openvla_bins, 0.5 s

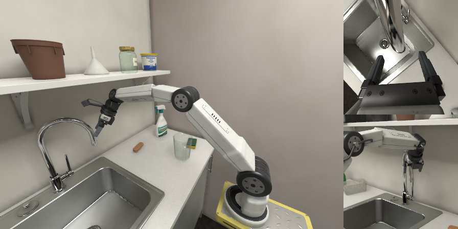R -353 75 627, -54 84 8, -40 -33 86, 68. Camera 575, 0 -93 -37

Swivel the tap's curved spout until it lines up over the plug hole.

108 135 123 128 128 129 57
